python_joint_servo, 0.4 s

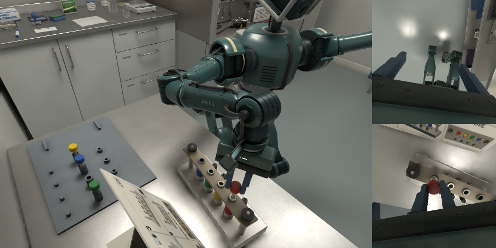R joints 100 57 -81 75 86 -107 62, 517 -422 161, 6 -6 -100, -71 -71 1, 24. L joints 120 41 -79 100 -60 115 -112, 377 177 289, 0 0 -100, 0 -100 0, 110. Torso joints 258. Base. Camera 775 -654 606, -72 28 -63, 35 94 3
right.servo_j([1.753, 1.002, -1.407, 1.312, 1.506, -1.869, 1.079])
right.gripper.move(0.024)
left.servo_j([2.102, 0.721, -1.375, 1.744, -1.039, 2.006, -1.957])
left.gripper.move(0.110)
torso.move(0.258)
base.move(0.000, 0.000, 0.000)

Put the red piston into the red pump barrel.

right.servo_j([1.692, 1.029, -1.409, 1.353, 1.497, -1.808, 1.094])
right.gripper.move(0.000)
